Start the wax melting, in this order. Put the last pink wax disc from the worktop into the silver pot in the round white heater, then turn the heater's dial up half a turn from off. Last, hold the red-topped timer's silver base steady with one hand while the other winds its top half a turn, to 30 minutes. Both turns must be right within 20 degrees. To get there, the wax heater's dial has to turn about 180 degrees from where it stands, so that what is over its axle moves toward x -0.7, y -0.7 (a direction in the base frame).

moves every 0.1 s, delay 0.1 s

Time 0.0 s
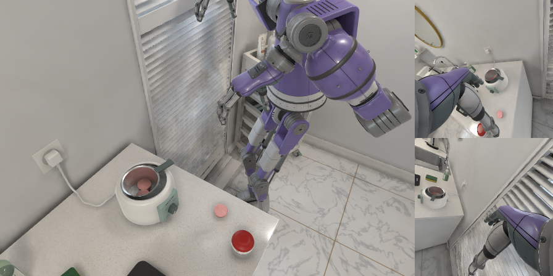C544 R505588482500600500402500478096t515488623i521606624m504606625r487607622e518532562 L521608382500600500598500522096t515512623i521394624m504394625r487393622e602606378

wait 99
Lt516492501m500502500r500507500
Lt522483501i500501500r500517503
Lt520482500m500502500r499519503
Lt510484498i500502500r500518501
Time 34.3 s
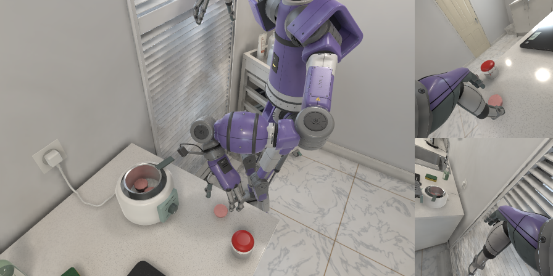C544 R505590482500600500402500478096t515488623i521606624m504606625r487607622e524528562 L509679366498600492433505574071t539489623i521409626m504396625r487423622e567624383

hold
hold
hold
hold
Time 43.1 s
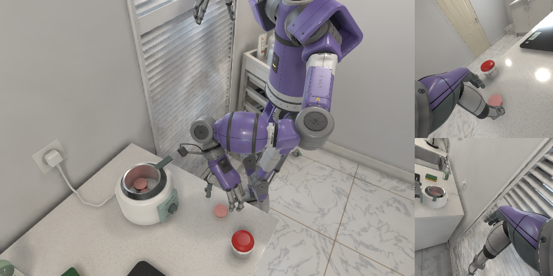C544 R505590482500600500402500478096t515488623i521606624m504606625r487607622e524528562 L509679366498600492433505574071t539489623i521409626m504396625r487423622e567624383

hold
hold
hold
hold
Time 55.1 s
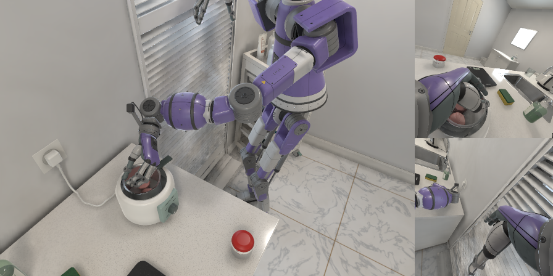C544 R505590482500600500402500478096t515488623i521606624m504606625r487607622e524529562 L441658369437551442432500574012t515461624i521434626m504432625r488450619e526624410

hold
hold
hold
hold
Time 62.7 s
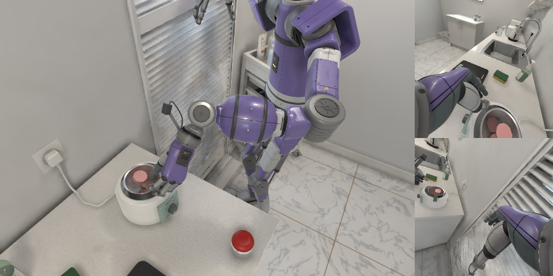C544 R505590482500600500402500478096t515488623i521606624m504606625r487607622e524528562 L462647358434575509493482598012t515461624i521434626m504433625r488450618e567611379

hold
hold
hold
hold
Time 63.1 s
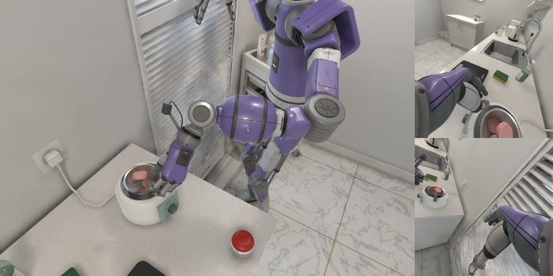C544 R505590482500600500402500478096t515488623i521606624m504606625r487607622e524528562 L462647358434575509493482598012t515461624i521434626m504433625r488450618e567611379

hold
hold
hold
hold
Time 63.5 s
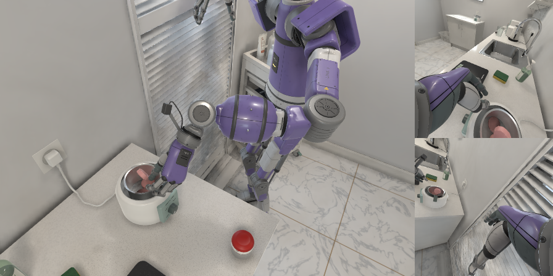C544 R505590482500600500402500478096t515488623i521606624m504606625r487607622e524528562 L462647358434575509493482598012t515461624i521434626m504433625r488450618e567611379

hold
hold
hold
hold
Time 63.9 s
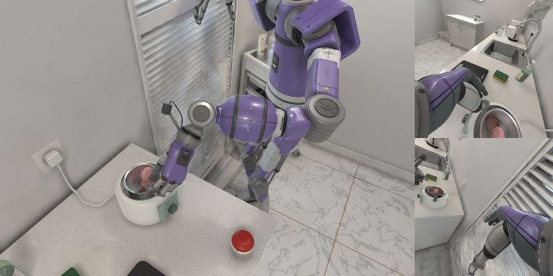C544 R505590482500600500402500478096t515488623i521606624m504606625r487607622e524528562 L462647358434575509493482598012t515461624i521434626m504433625r488450618e567611379

hold
hold
hold
hold
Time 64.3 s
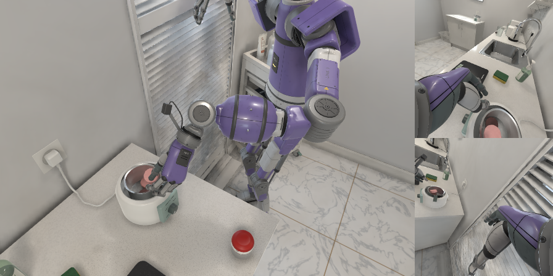C544 R505590482500600500402500478096t515488623i521606624m504606625r487607622e524528562 L462647358434575509493482598012t515461624i521434626m504433625r488450618e567611379

hold
hold
hold
hold
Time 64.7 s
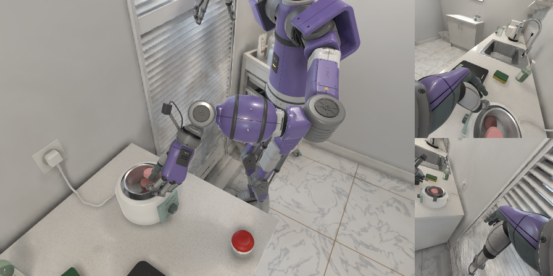C544 R505590482500600500402500478096t515488623i521606624m504606625r487607622e524528562 L462647358434575509493482598012t515461624i521434626m504433625r488450618e567611379

hold
hold
hold
hold
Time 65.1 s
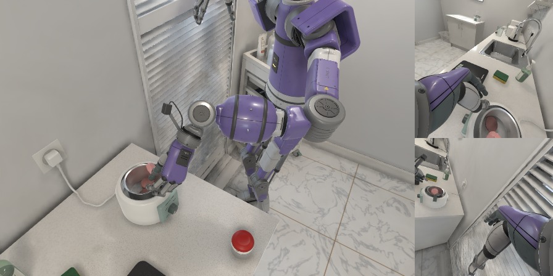C544 R505590482500600500402500478096t515488623i521606624m504606625r487607622e524528562 L462647358434575509493482598012t515461624i521434626m504433625r488450618e567611379

hold
hold
hold
hold
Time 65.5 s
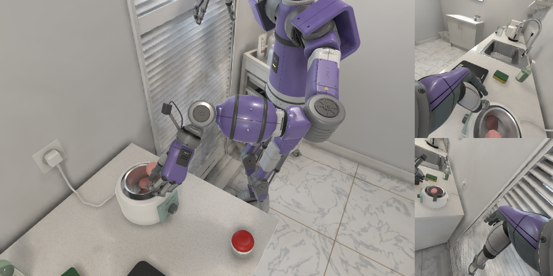C544 R505590482500600500402500478096t515488623i521606624m504606625r487607622e524528562 L462647358434575509493482598012t515461624i521434626m504433625r488450618e567611379

hold
hold
hold
hold
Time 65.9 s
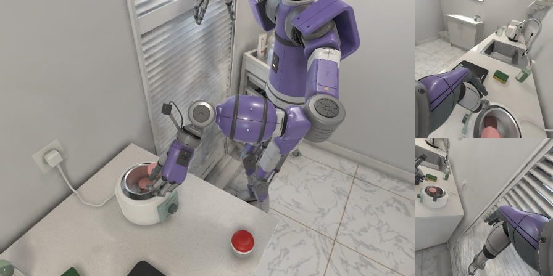C544 R505590482500600500402500478096t515488623i521606624m504606625r487607622e524528562 L462647358434575509493482598012t515461624i521434626m504433625r488450618e567611379

hold
hold
hold
hold
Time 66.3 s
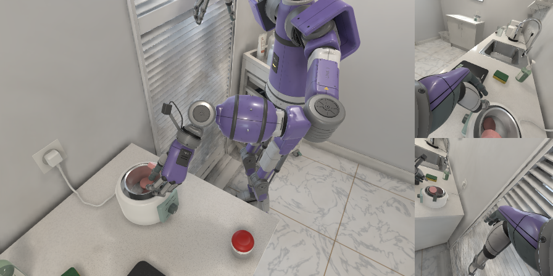C544 R505590482500600500402500478096t515488623i521606624m504606625r487607622e524528562 L462647358434575509493482598012t515461624i521434626m504433625r488450618e567611379

hold
hold
hold
hold
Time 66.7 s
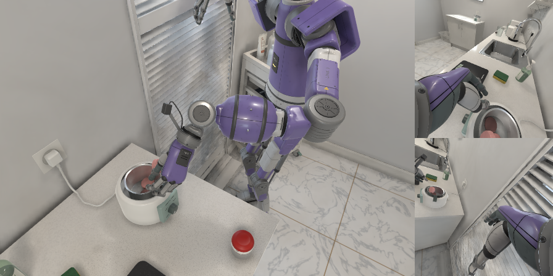C544 R505590482500600500402500478096t515488623i521606624m504606625r487607622e524528562 L462647358434575509493482598012t515461624i521434626m504433625r488450618e567611379

hold
hold
hold
hold
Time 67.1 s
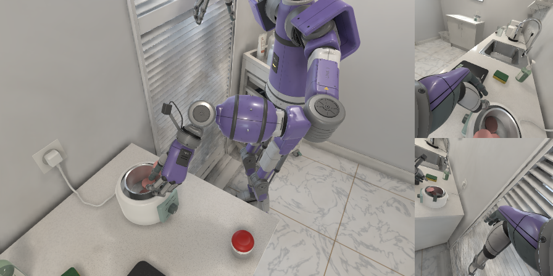C544 R505590482500600500402500478096t515488623i521606624m504606625r487607622e524528562 L462647358434575509493482598012t515461624i521434626m504433625r488450618e567611379

hold
hold
hold
hold
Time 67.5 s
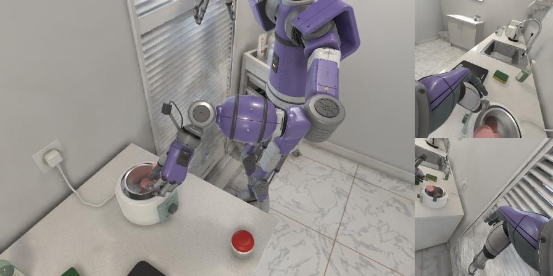C544 R505590482500600500402500478096t515488623i521606624m504606625r487607622e524528562 L462647358434575509493482598012t515461624i521434626m504433625r488450618e567611379

hold
hold
hold
hold
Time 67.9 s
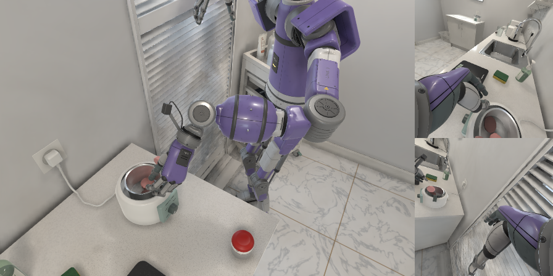C544 R505590482500600500402500478096t515488623i521606624m504606625r487607622e524528562 L462647358434575509493482598012t515461624i521434626m504433625r488450618e567611379

hold
hold
hold
hold
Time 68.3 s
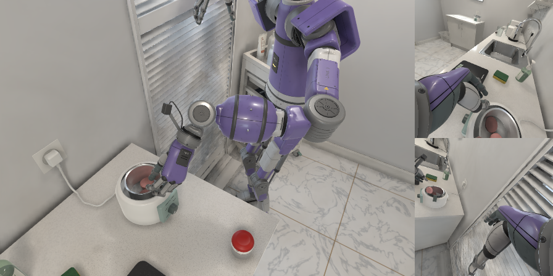C544 R505590482500600500402500478096t515488623i521606624m504606625r487607622e524528562 L462647358434575509493482598012t515461624i521434626m504433625r488450618e567611379

hold
hold
hold
hold
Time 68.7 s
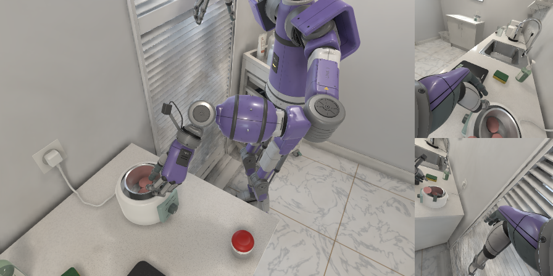C544 R505590482500600500402500478096t515488623i521606624m504606625r487607622e524528562 L462647358434575509493482598012t515461624i521434626m504433625r488450618e567611379

hold
hold
hold
hold
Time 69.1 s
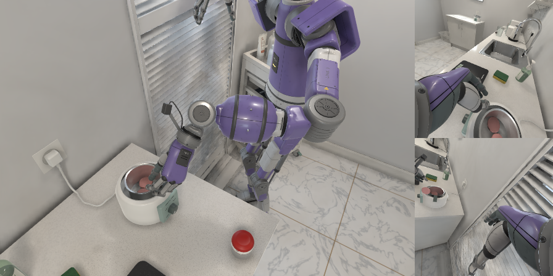C544 R505590482500600500402500478096t515488623i521606624m504606625r487607622e524528562 L462647358434575509493482598012t515461624i521434626m504433625r488450618e567611379

hold
hold
hold
hold
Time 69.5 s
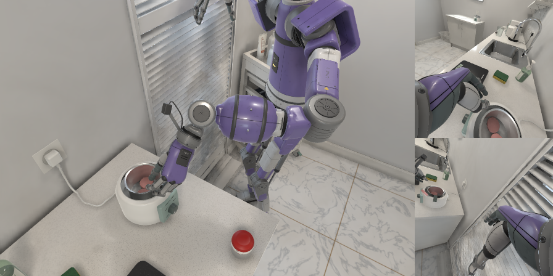C544 R505590482500600500402500478096t515488623i521606624m504606625r487607622e524528562 L462647358434575509493482598012t515461624i521434626m504433625r488450618e567611379

hold
hold
hold
hold
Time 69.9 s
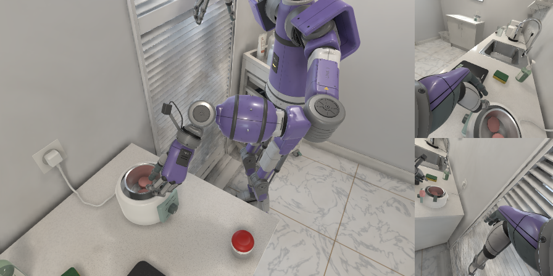C544 R505590482500600500402500478096t515488623i521606624m504606625r487607622e524528562 L462647358434575509493482598012t515461624i521434626m504433625r488450618e567611379

hold
hold
hold
hold
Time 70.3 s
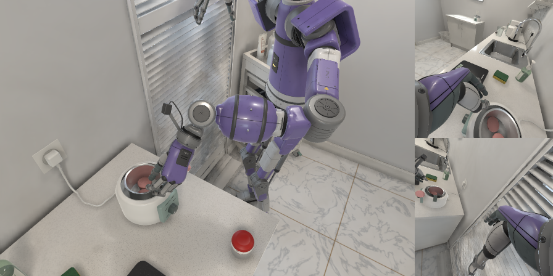C544 R505590482500600500402500478096t515488623i521606624m504606625r487607622e524528562 L462647358434575509493482598012t515461624i521434626m504433625r488450618e567611379

hold
hold
hold
hold
